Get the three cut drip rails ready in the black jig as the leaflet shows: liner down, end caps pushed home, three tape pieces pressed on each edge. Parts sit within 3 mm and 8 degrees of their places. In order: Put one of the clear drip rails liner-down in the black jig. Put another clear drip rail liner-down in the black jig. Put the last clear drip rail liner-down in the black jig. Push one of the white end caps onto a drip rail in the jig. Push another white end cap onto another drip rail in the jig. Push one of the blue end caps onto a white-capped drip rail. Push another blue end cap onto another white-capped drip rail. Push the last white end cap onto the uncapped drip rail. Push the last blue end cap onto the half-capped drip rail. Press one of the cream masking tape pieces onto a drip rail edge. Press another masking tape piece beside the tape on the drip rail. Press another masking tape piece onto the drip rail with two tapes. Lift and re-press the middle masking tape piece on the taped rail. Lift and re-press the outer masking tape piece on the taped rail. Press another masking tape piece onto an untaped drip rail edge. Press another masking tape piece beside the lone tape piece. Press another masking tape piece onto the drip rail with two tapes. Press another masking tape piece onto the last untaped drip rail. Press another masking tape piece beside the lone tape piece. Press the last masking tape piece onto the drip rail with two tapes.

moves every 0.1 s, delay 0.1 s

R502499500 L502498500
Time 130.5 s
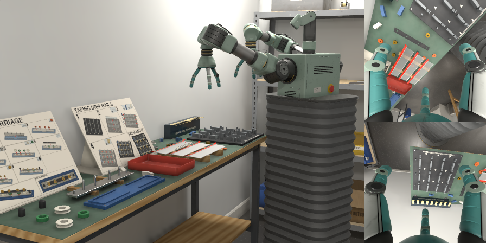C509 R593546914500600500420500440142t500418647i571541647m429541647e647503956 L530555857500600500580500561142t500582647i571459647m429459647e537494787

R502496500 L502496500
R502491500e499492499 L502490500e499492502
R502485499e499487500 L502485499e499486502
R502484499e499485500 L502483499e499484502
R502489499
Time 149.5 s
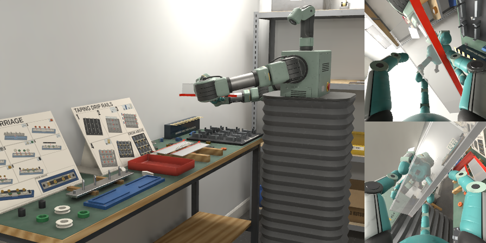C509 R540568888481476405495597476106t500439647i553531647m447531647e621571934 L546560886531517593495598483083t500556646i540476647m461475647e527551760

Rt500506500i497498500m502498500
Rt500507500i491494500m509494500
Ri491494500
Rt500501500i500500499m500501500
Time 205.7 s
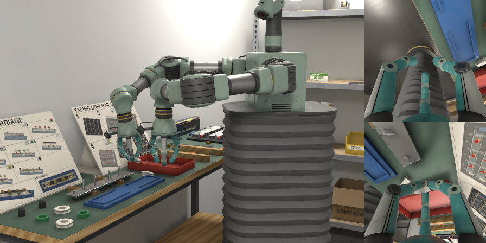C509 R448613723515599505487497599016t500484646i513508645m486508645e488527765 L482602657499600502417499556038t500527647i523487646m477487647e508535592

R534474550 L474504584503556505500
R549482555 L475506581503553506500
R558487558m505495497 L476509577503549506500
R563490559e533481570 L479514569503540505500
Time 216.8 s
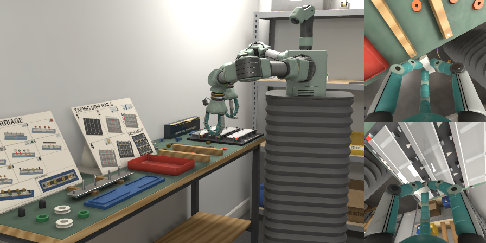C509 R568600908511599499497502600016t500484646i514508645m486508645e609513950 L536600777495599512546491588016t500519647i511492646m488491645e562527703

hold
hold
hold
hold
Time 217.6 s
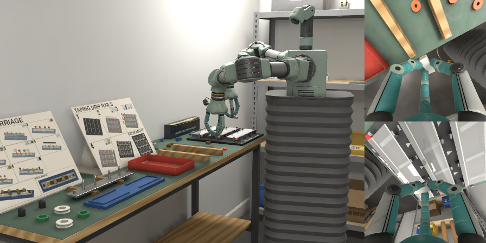C509 R568600908511599499497502600016t500484646i514508645m486508645e610513951 L536600777495599512546491588016t500519647i511492646m488491645e562527704

R498500506
R496501515
R491503531e509510507
R486505545e510514508
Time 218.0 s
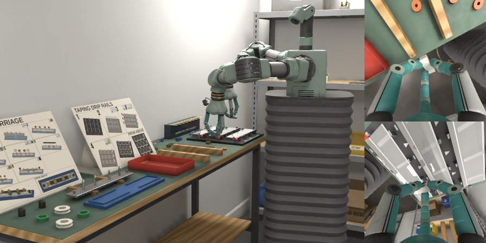C509 R567600910511599499496502600016t500484646i514508645m486508645e610513952 L536600776496599512546491588016t500519647i511492646m488491645e562527704

R480507560
R476509571
R473510577
R473510579
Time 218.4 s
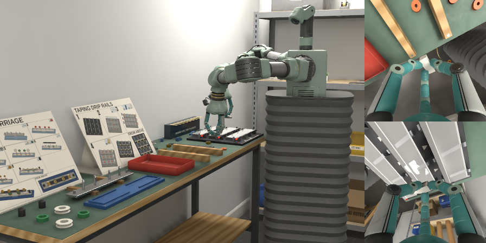C509 R560603929511599498497502600016t500484646i514508645m486508645e614517955 L536600776495599512546491588016t500519647i511492646m488491645e562527704

R475512573e487518496
R478515564e484522494
R484520549e482524493
R489524535e483525493
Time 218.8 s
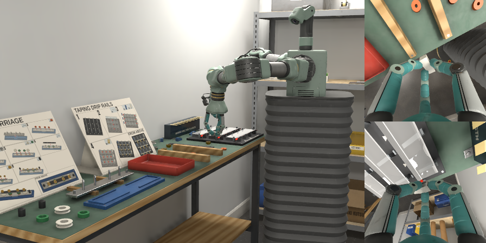C509 R552608952511599498497502600016t500484646i514508645m486508645e612522954 L536600776495599512546491588016t500519647i511492646m488491645e562527704

R494527520
R498526509
R500522502t500504499i499499500m503497498
R501515499
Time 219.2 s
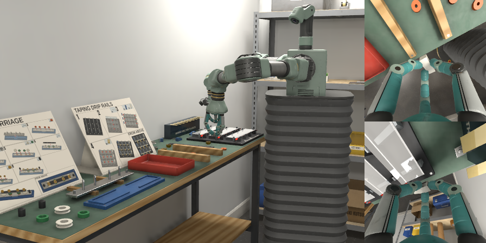C509 R550616960511599498496502600016t500484646i514508645m486508645e608529953 L536600777495599512546491588016t500519647i511492646m488491645e562527704

R501508499
hold
hold
hold
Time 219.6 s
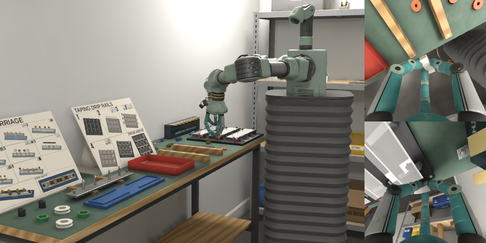C509 R550620960511599499497502600016t500484646i514508646m486508645e607531952 L536600776496599512546491588016t500519647i511492646m488491645e562527704

hold
R501499498
R501500497500500502500
R500500496500500503500
R500501495500500504500
R499501495
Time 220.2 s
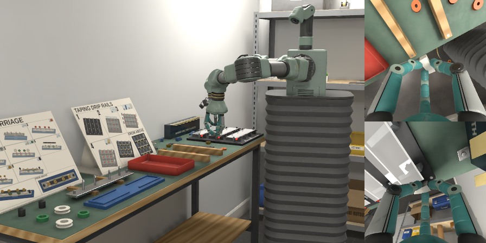C509 R549620959509600499496502600016t500484646i514508646m486508645e608531952 L536600776496599512546491588016t500519647i511492646m488491645e562527704

R499500494500500502500
R498499494
R498499493
R498499493
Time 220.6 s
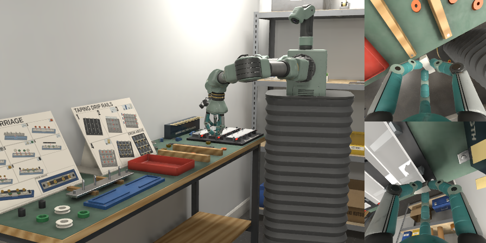C509 R548620957507600499497502600016t500484646i514508646m486508645e609532953 L536600776495599512546491588016t500519647i511492646m488491645e562527704

R498499493
R498499493i497498498m503495498
R497499493
R498499493
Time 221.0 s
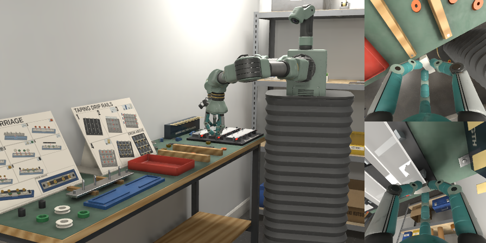C509 R547620955507600499496502600016t500484646i514508646m486508645e608532952 L536600776495599512546491588016t500519647i511492646m488491645e562527704

R498499494
R499499495i499499499m503496498
hold
hold
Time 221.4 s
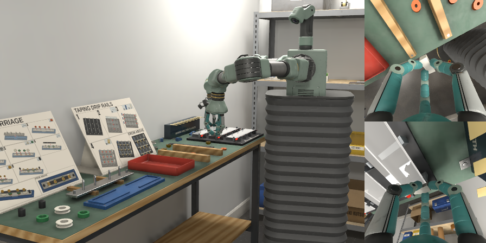C509 R547620954507600499496501600016t500484646i514508645m485508645e607532952 L536600776495599512546491588016t500519647i511492646m488491645e562527704

Rt500504498i497497499m504495498
Ri496497498m505494497
Rt500505497i495497498m506494497
hold
R501499499
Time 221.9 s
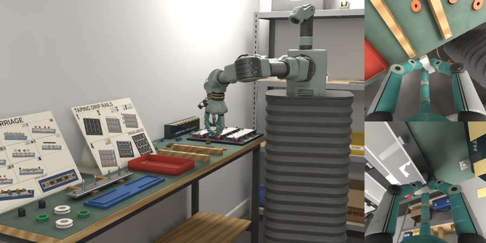C509 R546620954507600499496501600016t500485645i514508645m485509645e607532952 L536600777495599512546491588016t500519647i511492646m488491645e562527704

Rt500503499i497498499m504495498
Rt500501500i499499500m501498500
Rt500499500i501500500m499500500
Rt500498500i502501500m498501500
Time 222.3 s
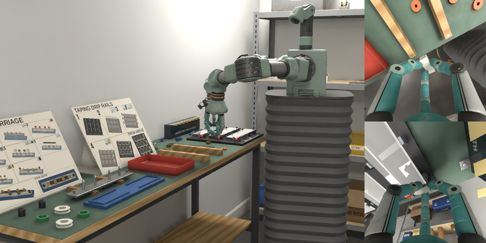C509 R546621954507600499496501600016t500485645i513508646m485509646e607532952 L536600777495599512546491588016t500519647i511492646m488491645e562527704

Rt500496500i503502500m497501500
Rt500496500i504502500m497502500
Rt500496500m497501500
Rt500497500
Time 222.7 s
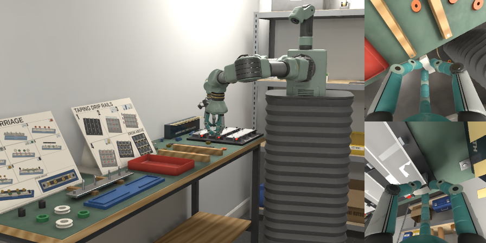C509 R546621953507600499496502600022t500482645i516510646m482511646e607532952 L536600776496599512546491588016t500519647i511492646m488491645e562527704

R501498500m500500499 L501499500500499500500
R501496500m501500500 L501499500500496500500
R501492500t500501500 L501499500500491500500
R502485499t500499501i501501501m499500501 L502498499500483500500
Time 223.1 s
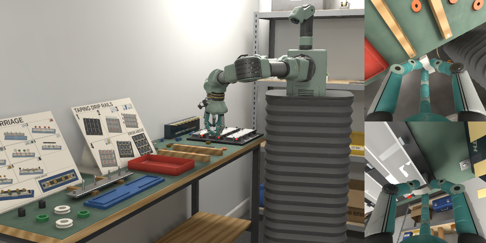C509 R546620953507600499496502600026t500479645i518511646m481511645e607532952 L536600776495599512545491589016t500519647i511492646m488491645e562527704

R502479498t500495501i505503501m496502501 L502498499499475500500
R505473492 L502499499499466500500
R508469484m496502500 L502499500499459500500
R515469471t500498500m498501500 L501500500500454500500
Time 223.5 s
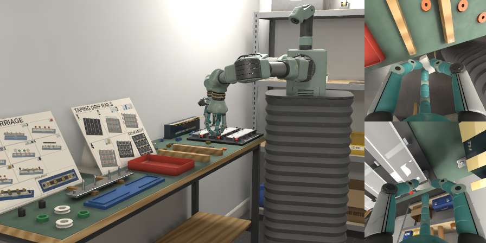C509 R547615953507600499496502600033t500475646i521513647m479512646e608528953 L536600776493599510523492597016t500519647i511492646m488491645e562527704

R521471459 L501499500500453500500
R527477446 L502499500500456501500
R531481437 L502499500500462501500
R534485431 L502499499500471501500
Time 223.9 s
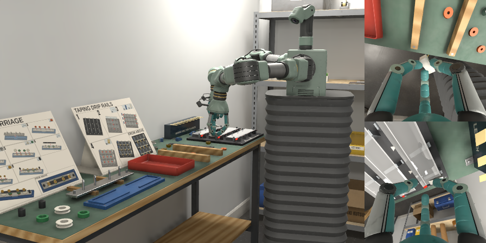C509 R552606942507600499496501600037t500473646i523513647m477513646e614522955 L536600776489599505473492596016t500519647i511492646m488491645e560530706

R534486430 L501499499501479501500
R532488436e496492497
R528489444e492492495 Le497500502
R522492458 L501499500500498500500
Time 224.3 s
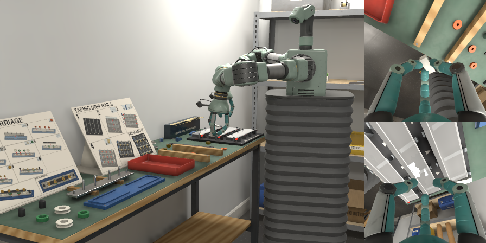C509 R562602920507600499496501600037t500473646i523514647m477513646e615520955 L536600776487599502448491585016t500519647i511492646m488491645e560531707

R516494470499500500500
R509496483
hold
hold
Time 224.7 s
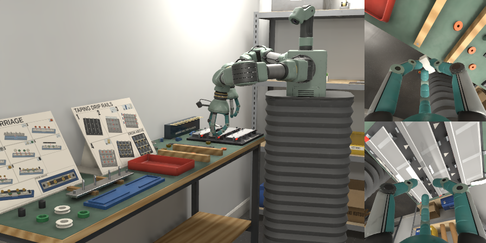C509 R568600908506600499496501600037t500473646i523514647m477513646e613518954 L536600776487599502446491584016t500519647i511492646m488491645e559531707

hold
hold
B500500498
B500500492
B500500483
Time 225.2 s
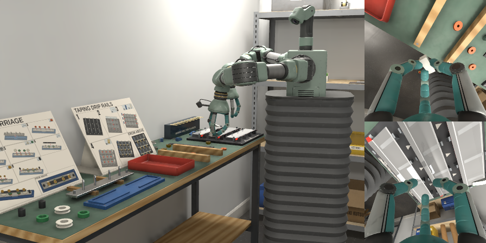C509 R568600908506600499496502600037t500473646i523514647m477513646e613518954 L536600776487599502446491584016t500519647i511492646m488491645e559530707

B499501473
B499501463
B499501455
B499501447
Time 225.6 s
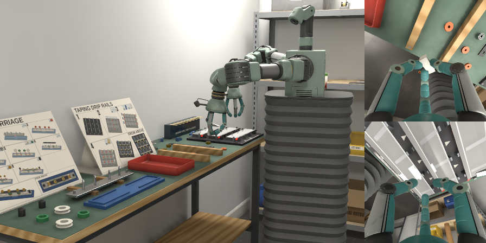C509 R575600913506600498504502600037t500473646i523514647m477513646e623518956 L533600784487599503453491588016t500519647i511492646m488491645e552530714

R501499500 B499501440
B499502433
B499502428
B499502423
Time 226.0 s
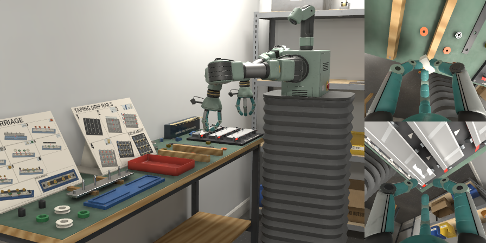C509 R592600924506600497521502598037t500473646i523514647m477513646e648518958 L530600804488599505468491594016t500519647i511492646m488491645e535530731

B499501419
B498502417
B498502416
B499502415
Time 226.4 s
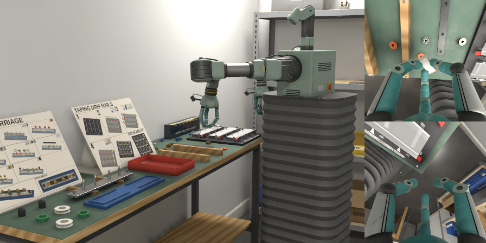C509 R619600934505600496543502590037t500473646i523514647m477513646e680518954 L530600832489599508491491599016t500519647i511492646m488491645e519530759

B499502416
B499502418
B498502421
B499501425
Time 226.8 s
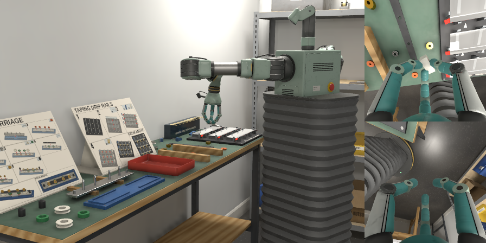C509 R648600937504600495563502577037t500473646i523514647m477513646e713518942 L537600859492599510515491598016t500519647i511492646m488491645e509530792

B499501430
B499501437
B499502443
B499501451
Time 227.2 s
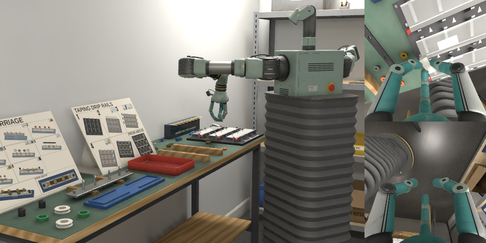C509 R673600934503600494578502563037t500473646i523514647m477513646e737518926 L549600881494599512535491593016t500519647i511492646m488491645e507530821

B499501459
B499501468
B500501477
B500500487
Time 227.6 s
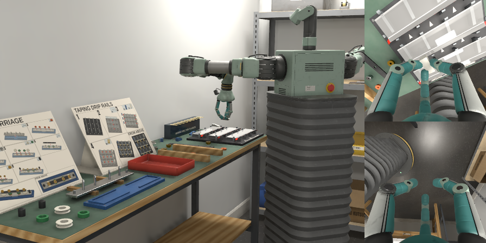C509 R687600930502600494585502553037t500473646i523514647m477513646e750518914 L557600893495599512547491588016t500519647i511492646m488491645e509530838

hold
hold
hold
hold
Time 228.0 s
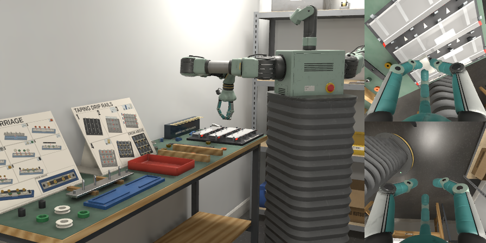C509 R690600929502600494586502550037t500473646i523514647m477513646e752518911 L559600895496599512549491587016t500519647i511492646m488491645e509530842

L502500506
L505501514
L509503529
L512505543500499500500
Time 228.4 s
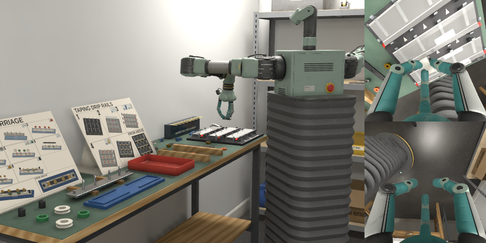C509 R690600929502600494586502551037t500473646i523514647m477513646e752518911 L560600896496599513549491587016t500519647i511492646m488491645e510531843

L516507558
L519509568
L521510575501499500500
L521511576501499500500
